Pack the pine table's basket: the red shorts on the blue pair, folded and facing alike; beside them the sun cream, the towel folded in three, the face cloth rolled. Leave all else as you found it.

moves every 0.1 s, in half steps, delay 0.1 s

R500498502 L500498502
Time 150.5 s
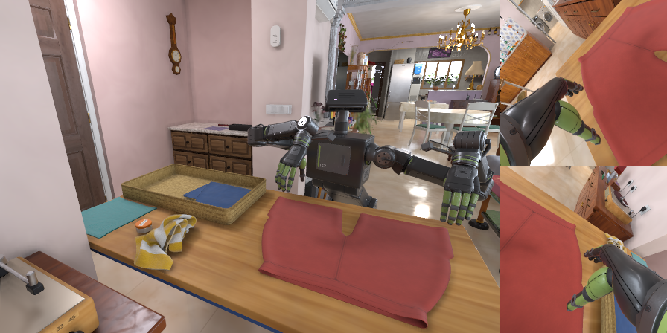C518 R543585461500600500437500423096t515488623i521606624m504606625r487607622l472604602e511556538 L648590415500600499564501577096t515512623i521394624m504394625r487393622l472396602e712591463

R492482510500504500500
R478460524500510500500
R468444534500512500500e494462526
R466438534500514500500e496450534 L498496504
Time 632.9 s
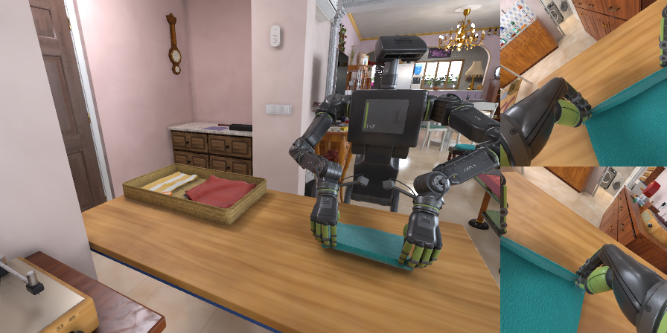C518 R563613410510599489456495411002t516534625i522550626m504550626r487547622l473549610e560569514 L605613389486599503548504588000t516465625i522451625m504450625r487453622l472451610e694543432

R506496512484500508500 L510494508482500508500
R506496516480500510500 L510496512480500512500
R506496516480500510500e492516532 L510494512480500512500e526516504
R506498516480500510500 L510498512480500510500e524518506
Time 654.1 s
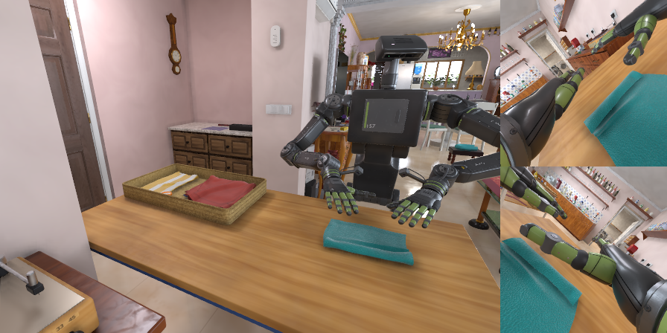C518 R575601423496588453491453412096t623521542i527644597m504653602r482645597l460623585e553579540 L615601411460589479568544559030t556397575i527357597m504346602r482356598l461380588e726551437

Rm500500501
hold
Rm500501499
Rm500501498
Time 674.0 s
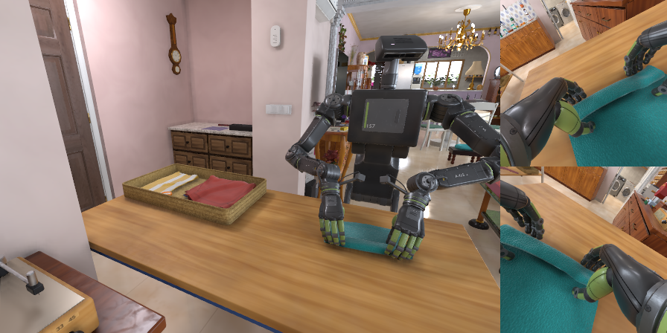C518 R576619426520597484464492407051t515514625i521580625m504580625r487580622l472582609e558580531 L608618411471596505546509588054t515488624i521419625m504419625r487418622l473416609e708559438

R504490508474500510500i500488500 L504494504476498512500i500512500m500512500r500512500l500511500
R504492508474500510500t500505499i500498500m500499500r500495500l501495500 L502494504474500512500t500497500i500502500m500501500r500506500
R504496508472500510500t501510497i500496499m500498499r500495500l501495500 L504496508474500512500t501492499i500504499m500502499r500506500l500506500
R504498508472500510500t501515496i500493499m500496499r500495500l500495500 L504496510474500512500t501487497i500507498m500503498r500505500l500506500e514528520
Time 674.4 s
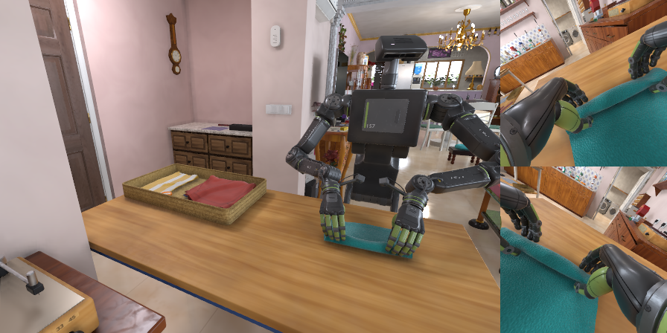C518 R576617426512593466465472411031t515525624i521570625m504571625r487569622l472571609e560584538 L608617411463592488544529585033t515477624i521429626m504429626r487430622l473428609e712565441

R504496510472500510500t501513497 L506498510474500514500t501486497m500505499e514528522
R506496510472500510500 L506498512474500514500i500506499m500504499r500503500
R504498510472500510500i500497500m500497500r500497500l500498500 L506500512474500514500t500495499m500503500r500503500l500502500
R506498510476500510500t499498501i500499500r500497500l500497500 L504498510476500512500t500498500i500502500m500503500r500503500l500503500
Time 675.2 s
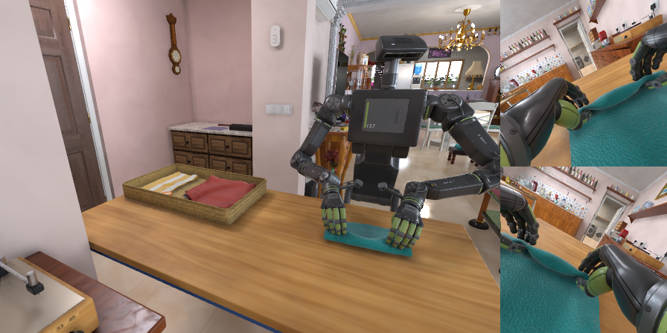C518 R578616429504584446468449420014t515534623i521563624m504564624r487561622l472562609e567592550 L610615415453583470539551577013t516464623i521438625m504436624r487439622l472437610e718574449

R506490512524500492500t500497501i500501501 L506490510522500488500r500502500l500502500
R508490514526500490500 L506490512524500486500m500501500r500502500l500502500
R506492512528500490500t500494501i500504500m500503500r500508500l501507500 L508490512526500486500t500502501e492464474
R506492512528500490500 L506490512526500486500i500499501
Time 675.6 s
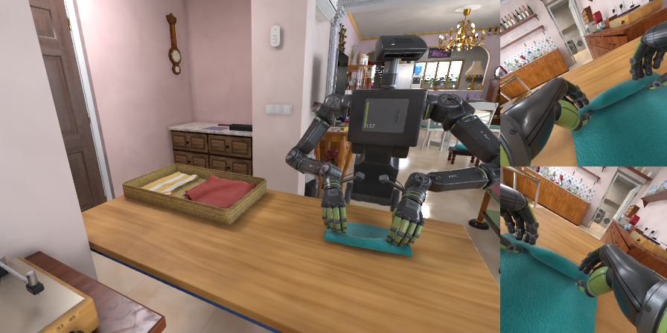C518 R579615432510592461465467412018t515531624i521564625m504564625r487560622l472562609e561587546 L611614417461591484543533584015t515467623i521438625m504437625r487441622l472439610e717568445

R506492510522500492500i500503500l500507500 L504492510520500490500
L502496508t500505500i500495500m500495500r501493499l500490500
Lt500505500i500496500
Lr500492500l501493500
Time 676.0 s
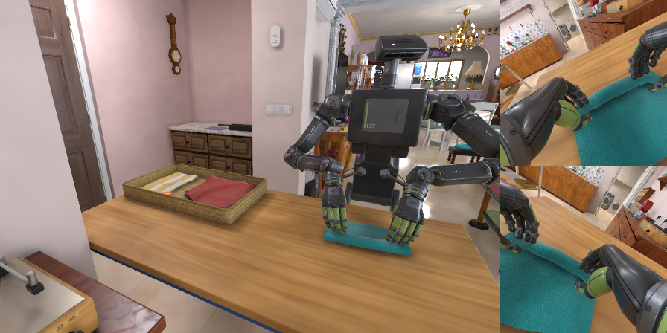C518 R580614434515595473464480409026t515527625i521567625m504567625r487568622l472570609e558583542 L612613419466594495545521587021t515471624i521435625m504435625r488439621l472435610e716563441

Lr500495501l500497500
hold
Lr500499500
hold
R498496498502500500500t500490500i500510500m500510500r500510500l500510500 L498496500502500500500t500511500i500489500m500490500r500490500l500489500
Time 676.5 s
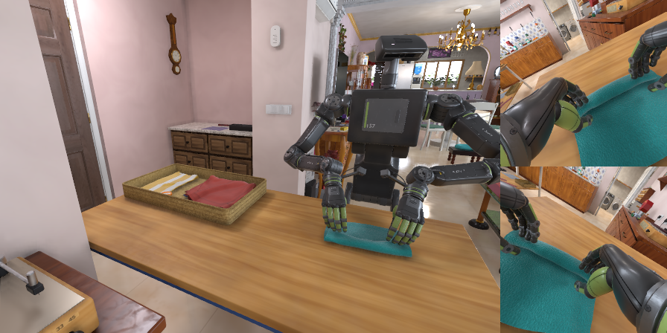C518 R580614434515595473464480409026t515527625i521567625m504567625r487568622l472570609e558583542 L612613419466594495545521587026t515474624i521433625m504432625r488432622l472430610e716563441

R496494494504500498500t500484500i500515500m500514500r500511500l501513500 L496494496504500498500t500516500i500484500m500485500r500485500l500485500
R494492488506500496500m500514500r500511500 L494492490506500496500t500514500r500486500
R492494486508500496500r500508500l501507500 L494492488508500496500
R492492486508500498500l500504500 L496492488508500496500
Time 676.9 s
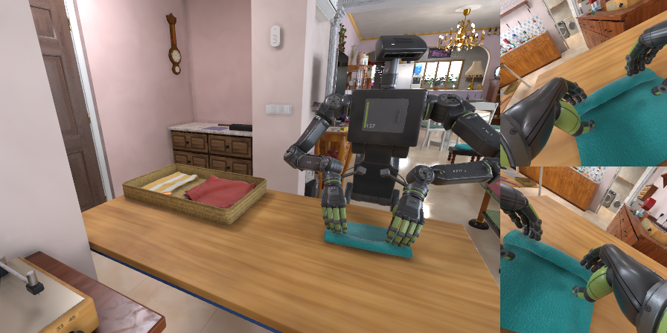C518 R579613432516596476464483408052t515514625i521580625m504580625r487578622l473582610e557582539 L611613418468595497545518587053t515487624i521419626m504419625r488419622l472416610e715562440

R492492488508500498500 L496490490508500496500
R492490488508500496500 L494490490508500496500
R492492486508500496500 L494492490508502496500
R494498488508500498500 L496498492508502496500
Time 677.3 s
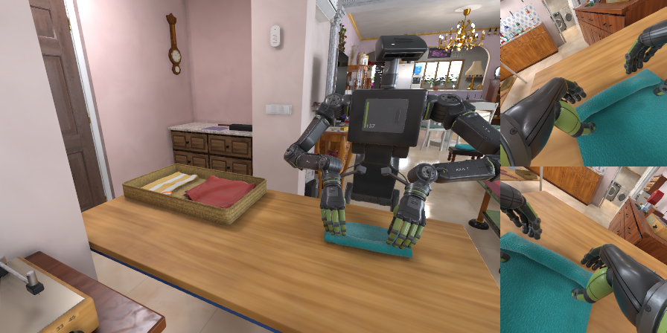C518 R577612429519597482463490408057t515511625i521582625m504583625r487583622l473585610e557580534 L610612415471596504546511588058t515490624i521417625m504417625r488417622l472415610e712559438

R498508492506500498500 L498508496506500496500
R500518496506500498500 L498516498504500498500
R500520496504500498500 L498522498504500498500
R502520496504500498500 L498522498506500498500
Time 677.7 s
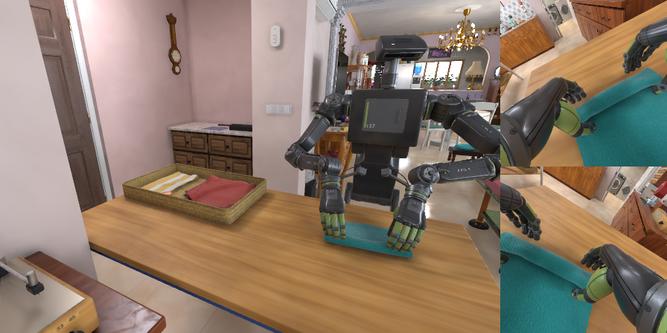C518 R577614427521597487463496407057t515511625i521582625m504583625r487583622l473585610e558579531 L609613414473596508547505588058t515490624i521417625m504417625r488417622l472415610e710559438

R500520496506500498500 L498520498506500498500
R500516498504500498500 L498516500
L500508500
R502500502
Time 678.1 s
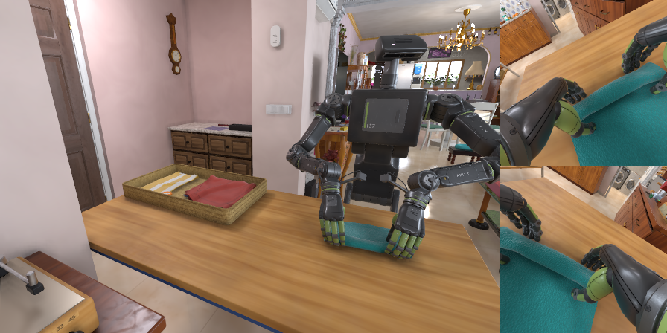C518 R577619426522597491463499407057t515511625i521582625m504583625r487583622l473585610e559579529 L609618413475596512547501588058t515490624i521417625m504417625r488417622l472415610e708560438

hold
hold
R500498502t500512500i500489500m500489500r500489500l500491500 L502498504t500488500i500511500m500510500r500511500l501509500
R500498504498500502500t500513500i500488500m500488500r500488500l500490500 L502498504498500500500t500487500i500512500m500512500r500512500l501510500
R500498506t500512500i500488500m500488500r500488500l500490499 L502498504496498500500t500488500i500512500m500512500r500512500l500510499
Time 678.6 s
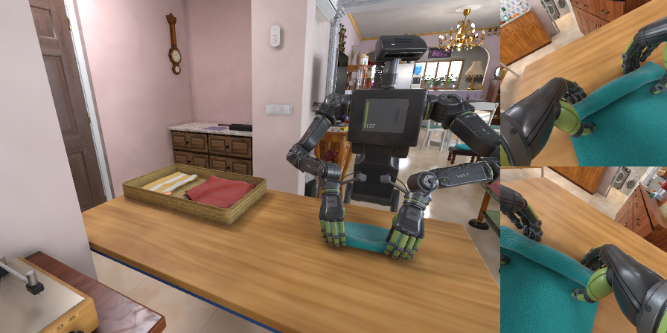C518 R577619426522597491463499407053t515513625i521580625m504581625r487581622l473583610e559579529 L609618413475596512547501588054t515488624i521419626m504419625r488419622l472417610e708560438

R502498506498500500500t500507500i500496500m500493500l500493499 L502498504496498502500t500490500m500510500l500509499
R502496506496500500500t500505499i500498500m500499500r500495500l500493500 L500496506496500502500t500498500i500506500m500505500r500505500l500504500e500496498
R500496506496500502500t501511497i500494499m500497499r500494500l500493500 L502496504496500502500t500497500i500505500m500504500r500505500l500505500
R502496506490500504500t501514496i500491498m500496498r500494500l500494500 L502496504488500504500i500502500m500501500r500507500l500506500
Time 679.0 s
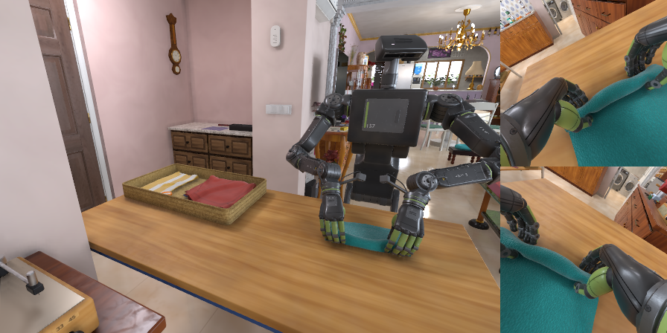C518 R577619427522597489463497407029t515525625i521570625m504569625r487569622l473571609e559580530 L609619414474596509546504589027t515474624i521431626m504433625r488431622l473430609e709561439

R504496508482500506500m500495499 L504496506482500508500t501493498i500503499m500502499r500506500l500507500
R504494510478500508500l500498500 L504494508480500510500t501487497i500506498m500504499r500505500l500505500
R504496510478500510500t500504499i500497500m500497500r500498500l500498500 L504494508478500512500t501486496i500507498l500503500
R502498510474500512500r500498500l500497500 L504496508474500514500
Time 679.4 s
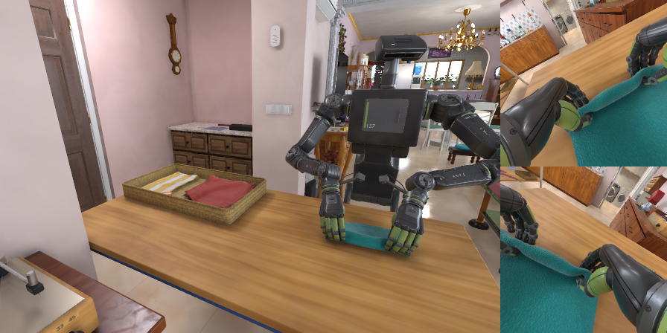C518 R577618428517596478464485408011t516538621i521562624m504565624r487563622l472565609e559582536 L609618414469595499545516588018t516468623i521436625m504436625r488438622l472436609e712563440

R504498510468500512500t500503500i500497500m500498500r500498500 L506498508470500516500t500496499m500502500r500502500l500502500
R504496512464500512500t500502500m500498500r500497500l500498500 L506498510468500516500t500501501
R506496512466500512500t499500501l500498500 L504498510468500516500t499504502i500499501r500502500l500502500
R504498508480500508500t499497501i500499500r500498500l500498500 L502498508480500510500t499505502r500502500
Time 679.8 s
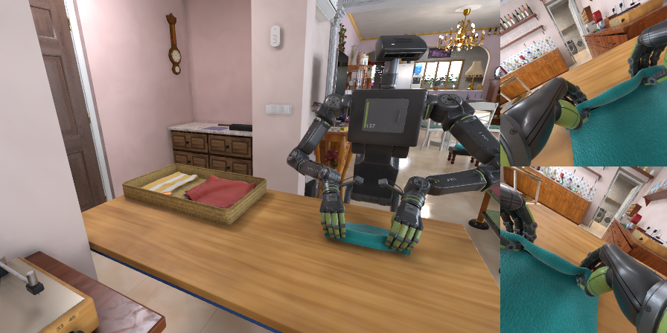C518 R577618429509590457466462414008t516539621i521561624m504563624r487561622l472562609e563588545 L610617415458589479542539582007t516461621i521440624m504438625r488440622l472439609e716571446

Rt499496501r500498500l500498500 Ll500502500
Rm500500501 Lt500503501r500502500
Rt500497501i500501500 L500500500500500500500t500502501m500500501
Rt500497502m500501501 Lt500502501
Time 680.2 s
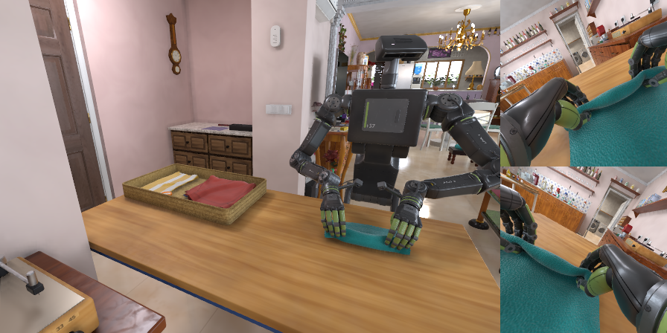C518 R577617429505586449468453418011t515535623i521560625m504562624r487558622l472560609e566591549 L610617416455584472540548578012t515466623i521439625m504439624r488442622l472441609e717574449

Rt500497501 Li500499500
Ri500500501l500499500 Lm500501500r500501500l500501500
Rr500499500 Li500500501
Rm500499500
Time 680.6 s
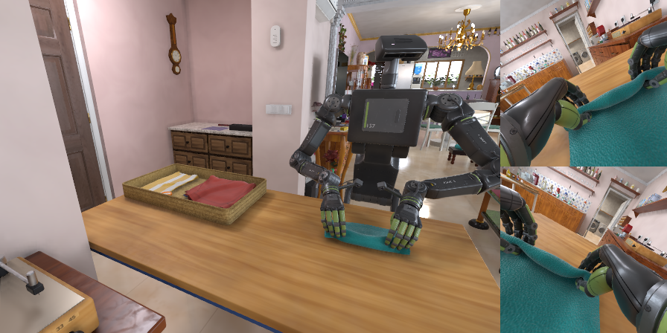C518 R577617429506586449468453418015t515532624i521562625m504563625r487558622l472560609e566591549 L610617416454584472540548578014t515468624i521438625m504439625r488444622l472441609e717574449

R502498502504500498500t500498500i500501500m500501500r500501500l500502500e486490492 L502498502506500498500t500502500i500499500m500499500r500498500l500498500
R504496504512500494500t500494501i500506500m500505500r500508500l500508501e476482486 L504496504512500494500t500506500i500494500m500493500r500491500l500491501
R502494506518500494500t500491501i500510500m500509500r500510499l500512501 L504494504516500490500t500510500i500490500m500489500r500486500l500489501
R504494506518500494500t500491500i500509500m500509500r501508499l501511500 L502494506520502490500t500509500i500491500m500490500r500490499l500487500e494472476
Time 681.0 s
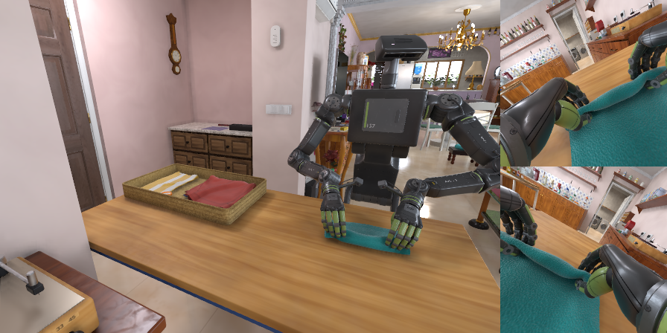C518 R578617430508589454466459415022t515528624i521565625m504565625r487562622l472564610e564589548 L610617416457587477542542581021t515471624i521435625m504436625r488439622l472437610e717573448

R504496506518500492500r500509500l501508499 L502496506520502490500r500491500l501492499
R504496506518500492500m500502500l500505499 L504496506518500490500l501494499
R502494504518500492500t500499500 L504494504518500492500
R500492502518500494500 L502492502518500492500r500499500
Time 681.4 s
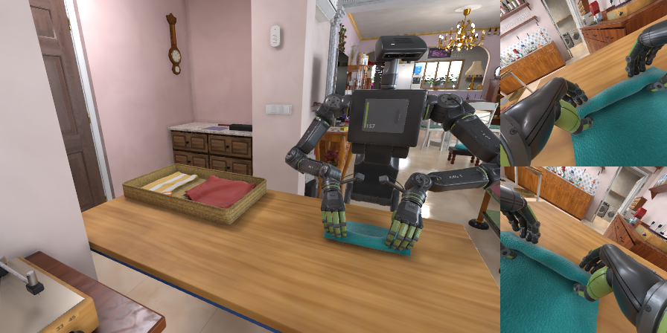C518 R579617431513593466464473411036t515521624i521572625m504572625r487572622l473574609e560586544 L611617418464593490545527585035t515478624i521428625m504428625r488428622l473426609e716567444

R502492506516500494500 L502492504514500492500
R506492510514498496500 L504492510512500494500
R506492514512498496500 L506492514512500494500
R506492514510500496500 L506492514512500494500
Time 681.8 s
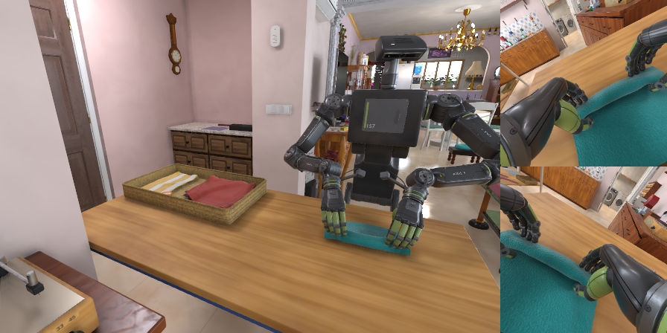C518 R580616433517596478464485408036t515521624i521572625m504572625r487572622l472575609e558583540 L612616419469595500546515588036t515479624i521428625m504428625r488427622l473425609e715564441

R506494512510500496500 L506492514510500494500e496482490
R508494512512500496500 L506492512510500494500
R506494510508500496500 L506496508
R504496506504500498500
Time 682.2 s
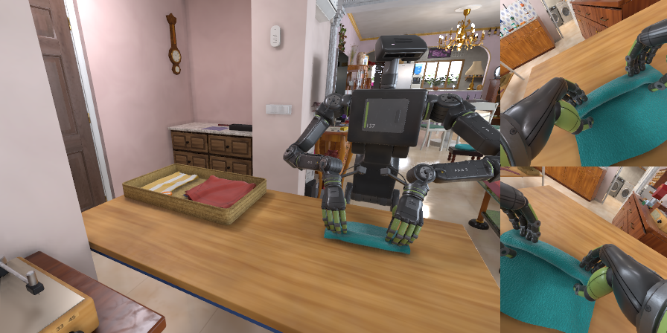C518 R581615435520597485464494407036t515521624i521572625m504572625r487572622l472575609e557581538 L613615422473596507546506588036t515479624i521428625m504428625r488427622l473425609e715561439

L502498502502500500500
hold
R500498500
Rt500502500i500497500m500498500r500497500l500497500 Lt500498500i500502500m500502500r500503500l500502500
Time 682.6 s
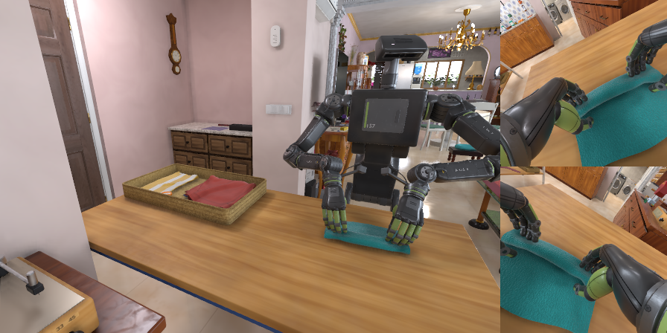C518 R581615436521597487464495407036t515521624i521572625m504572625r487572622l472575609e557581538 L614615422473596508546505589036t515479624i521428625m504428625r488427622l473425609e715560439

R500498500496500502500t500505500i500495500m500495500r500495500l500494500 L500498500496500502500t500495500i500505500m500505500r500505500l500505500
R498498500492500504500i500495500m500495500r500495500 L500498500492500504500r500505500
R498498500490500504500t500504500i500495500m500495500r500495500l500495500 L500498500490500504500t500496500i500505500m500505500r500505500l500505500
R498498500490500504500t500504500r500497500 L500498498490500504500t500499500i500501500m500501500r500504500l500505500
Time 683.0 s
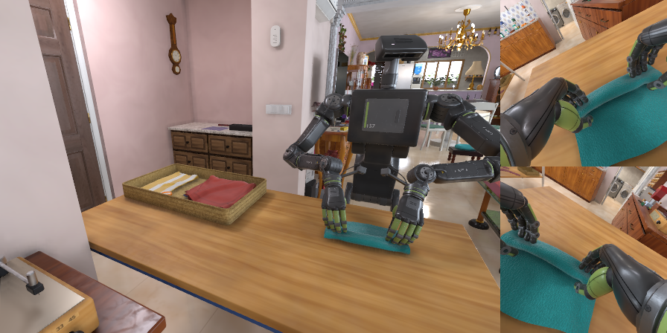C518 R581615435519597483464491407027t515525624i521567625m504568625r487568622l472570609e557582539 L613615422472596505546509588027t515474624i521432625m504432625r488432622l473430609e715561440

R498500500490500504500t500502500m500499500r500494500l500494500 L500500496490500504500t500496499i500502499m500501499r500505500l500506500
R496500498488500504500t500500501m500499500r500497500l500497500 L500500496490500506500t500501500i499500500m500501500r500503500l500503500
R496500498488500504500t500502500i500498500m500499500r500495500l501495500 L498500496490500506500t500495499i500503500m500502500r500504500l500503500
R496500496488500504500t500501500i499500500r500499500l500499500 L498500496490500506500t501491498i500505499m500503499r500502500l500502500
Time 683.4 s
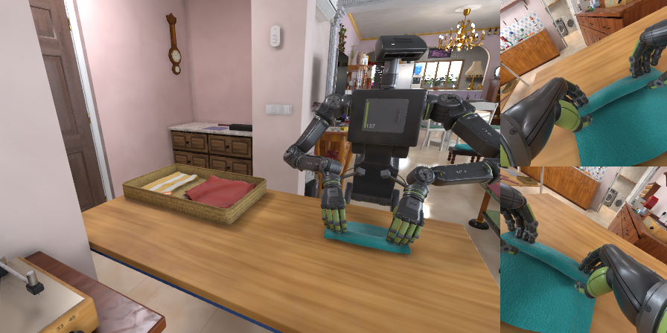C518 R580615434516595475464482408023t515527625i521565625m504565625r487562622l472565609e557583542 L613615420468595498546517587023t515472624i521434625m504434625r488437622l473435609e716563441

R496500494488500504500i500501500r500503500l500503500 L496500496488500506500t500501500i500500501m500501500r500499500l500499500
R496502494488500504500i500501500 L498500494488500506500t500501500i500500501r500502500l500502500
R496500494488502504500 L498500492488500506500t500498500i500501500m500501500
R496500492488502504500 L498500492488500506500i500504499m500502500l500503500
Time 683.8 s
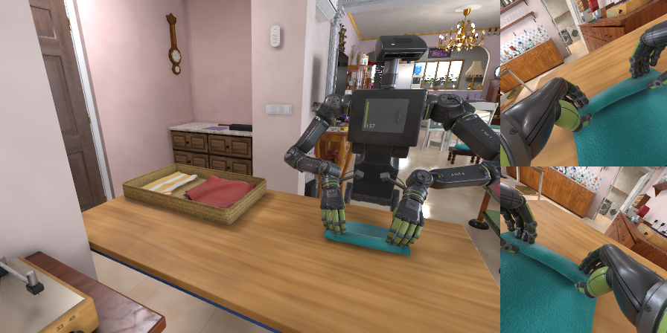C518 R579616433513593467465473410021t515529624i521565626m504565625r487564622l472567609e559585544 L612615418464593490545527585019t515470623i521436626m504436625r488439622l472437609e717566443

R496500492488500506500 L496500492488500506500t500496500l500502500
R496500494488500506500 L496500494490500506500t500500501i500501500r500502500l500502500
R498498496492500502500 L498500496492500504500m500501500
R500498500496500500500 Lt500502500r500502500l500502500
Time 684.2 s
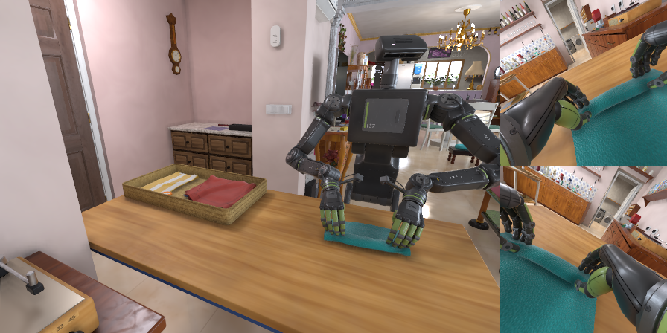C518 R578616430510591459466465413021t515529624i521565625m504565625r487565622l472567609e561587546 L611615416460590483544535583013t516466624i521439625m504438625r488441622l472440609e717568445

Lt500501500m500501500r500502500l500502500
hold
Rt500498500i500502500m500502500r500503500l500502500
R502498502508500498500t500497500i500503500m500504500r500504500l500504500 L502498504508500496500t500502500i500499500m500499500r500499500l500499500
R502496504518500494500i500503500 L502496508516500492500t500504501i500496501m500496501r500493500l500493500
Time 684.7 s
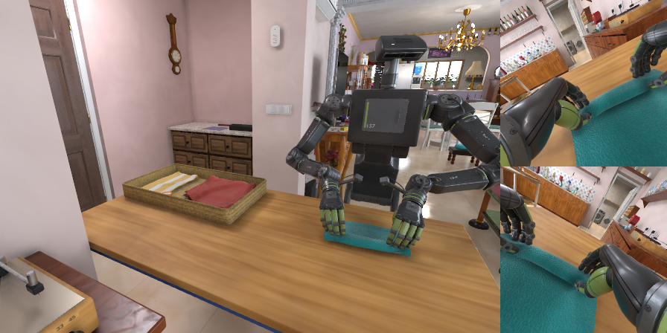C518 R577616430510590458466464413022t515528624i521565625m504565625r487565622l472567609e561587546 L611616416460590482543536583014t515467624i521439625m504439625r488444622l472442609e717569445

R504496506522500492500m500502500 L502494508520498490500t500506501i500494501m500494501r500489500l500492500e488472480
R504496506524498492500 L502494508524498488500t500506500i500494500m500494500r500489500l500492500
R504494506522500492500e482476470 L502494508522500490500t500504500l500493500
R504494508520500492500 L504494510518500490500
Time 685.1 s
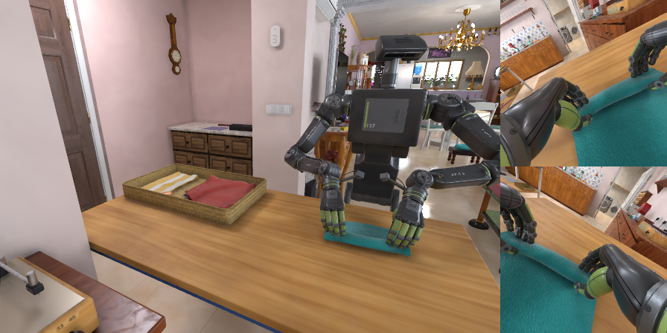C518 R578616432515595472464479409028t515526624i521568626m504568625r487569622l472571609e558583541 L612615418466594495545520587024t515473624i521434626m504433626r488434622l472434609e715564441

R506494512518500492500 L506494510516500490500
R506494512518500494500 L504494512516500492500
R508494514514500496500 L506494514514500494500
R510496516510500496500 L508494516510500496500
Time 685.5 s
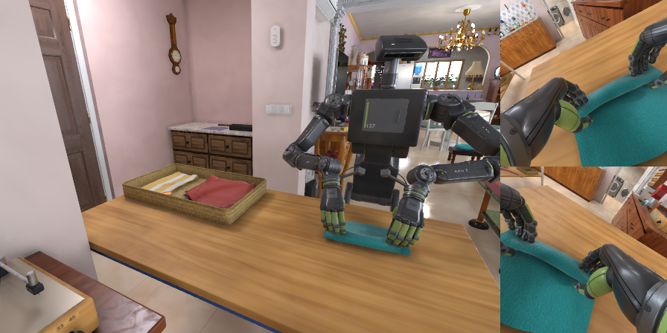C518 R579615434520597486463494407028t515526624i521568626m504568625r487569622l472571609e556580537 L613615420473596507546506589028t515475624i521432625m504431625r488431622l472429609e714561439

R510496518508500496500 L510496518508500496500
R510496518506500498500 L510496520506500496500
R510496520506500498500 L510496520506500496500
R510496520508500498500 L510496518506500496500
